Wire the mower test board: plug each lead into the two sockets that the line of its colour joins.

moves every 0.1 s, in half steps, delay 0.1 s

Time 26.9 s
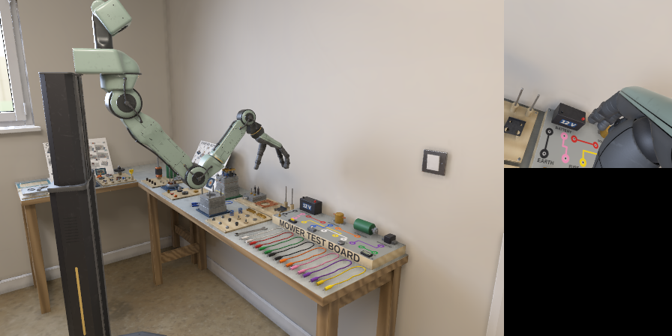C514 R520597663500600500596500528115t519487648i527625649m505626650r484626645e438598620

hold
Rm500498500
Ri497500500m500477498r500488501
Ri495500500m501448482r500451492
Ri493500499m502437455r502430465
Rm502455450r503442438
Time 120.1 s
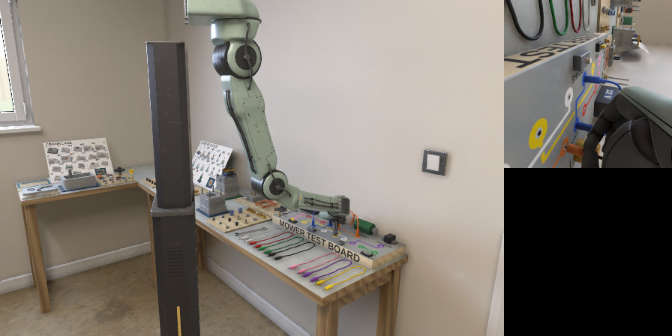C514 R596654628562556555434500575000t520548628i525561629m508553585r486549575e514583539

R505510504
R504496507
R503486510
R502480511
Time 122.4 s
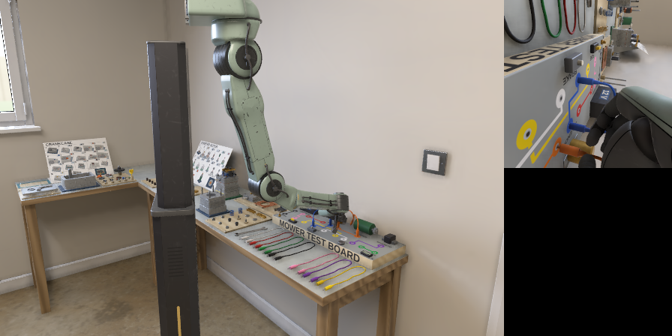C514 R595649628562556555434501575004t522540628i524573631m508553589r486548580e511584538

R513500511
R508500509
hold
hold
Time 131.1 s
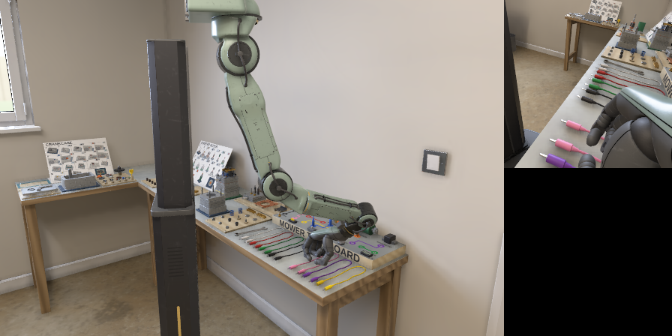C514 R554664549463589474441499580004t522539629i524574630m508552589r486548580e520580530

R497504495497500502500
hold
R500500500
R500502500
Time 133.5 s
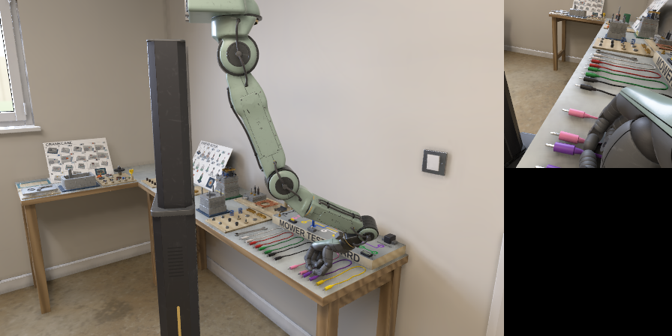C514 R554669548459588477450500587000t523545629i525563632m508552589r486548580e521579529

R500468500t500502499i500499499
R498480501t500504497i501496497r500500499
Rt500507496i501492495m500500497r500500496
Rt501510495i502490494m500500496
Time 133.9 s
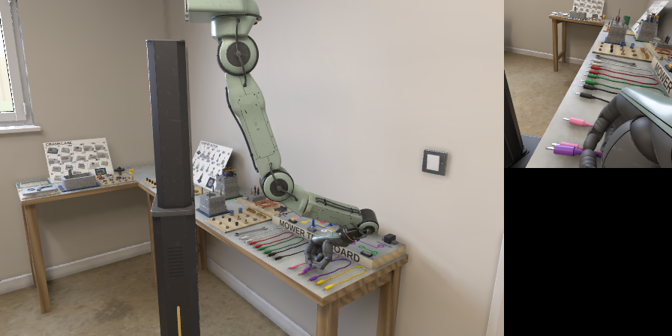C514 R553665548459588477450500587000t522546629i525563631m508552588r486549578e519580529

Rr500500496
Rm500500496r500500497
Rm500500496r500500497
R503498501501500497500t501512493i501488492m500500496r500501497
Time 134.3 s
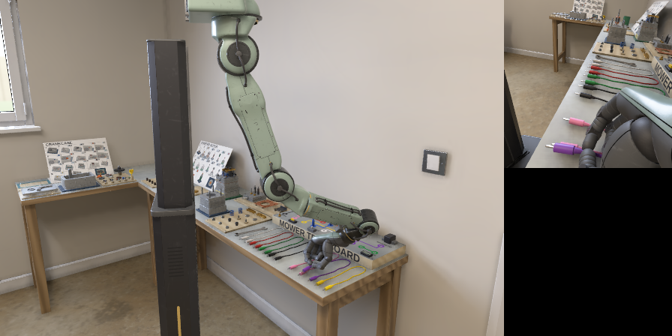C514 R553665548459588477450500587000t523546629i527563631m508552583r486549574e519580529

R505482504505502490500t502519488i503481486m500500496r500501497
R510464508509502480500t503525483i504476481m500500496r500501497
R517454516512504474500r500501497
R522450524514504468500m500501498
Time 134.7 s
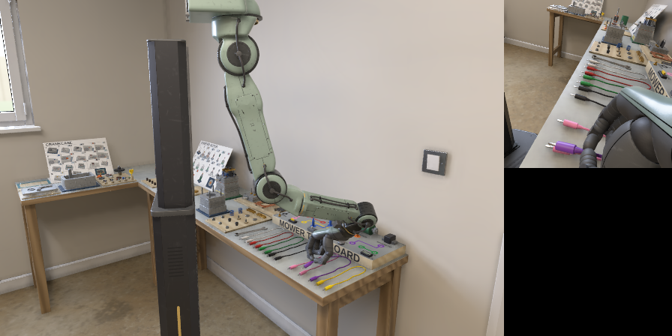C514 R557658550471594483452501588000t523547629i525563631m508552578r486550570e510583527

R530448531516504465500m500501498r500501498
R543450540519506458500m500501498r500501499
R552454548520508455500m500501499r500501499
R556458553520506455500
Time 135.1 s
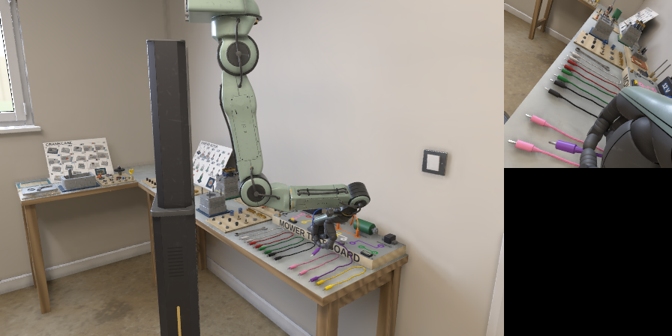C514 R567648559501600496457504590000t523547629i525563631m508554576r486551568e499584527

R559464555520506455500
R560470557521506454500
R562474560521506454500
R561478559521506454500
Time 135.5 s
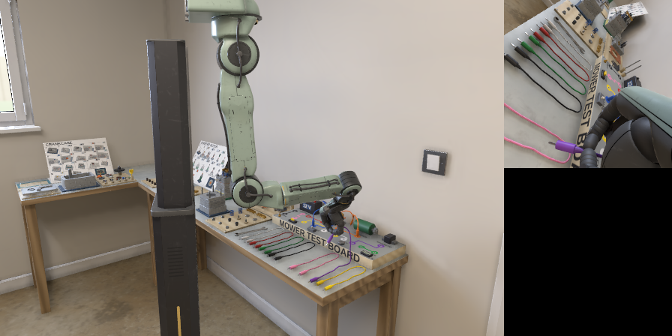C514 R582640572534593510462504592000t523547629i525563631m508554576r486552567e493585526

R563486558521506454500
R563496558523506453500
R557508555521506454500
R551522549521506454500
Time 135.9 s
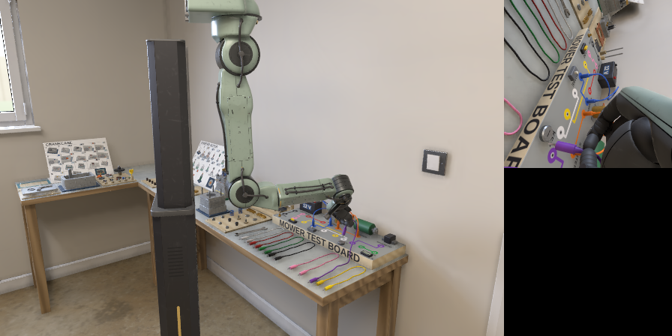C514 R596638586564574521467502594000t523547629i525563631m508554576r486552567e491585526

R536532536517506459500
R521534520512506469500
R510526508506506480500
R504514502
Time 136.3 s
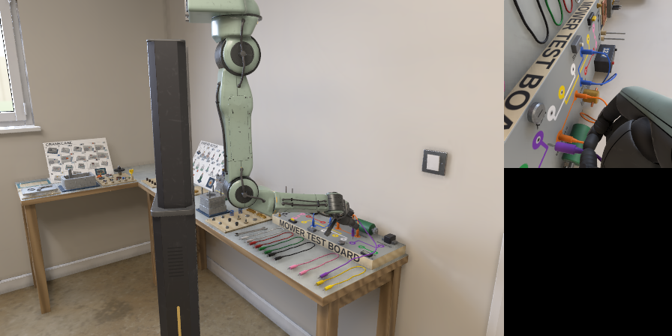C514 R603643591580556524472500596000t523547629i525563631m508554576r486552567e489585526

hold
hold
hold
R496504500
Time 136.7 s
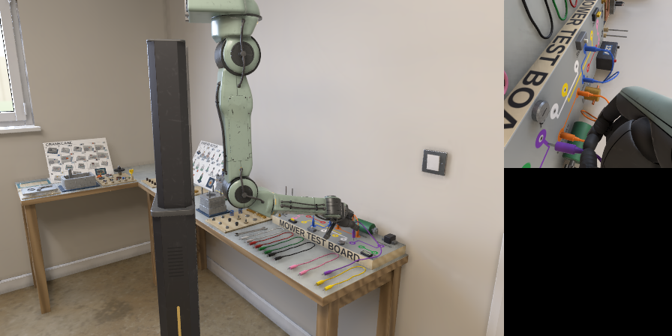C514 R603644591580555523472500596000t523547629i525563631m508554576r486552567e489585526

R492508502
R495510503
R498510501
R500508500
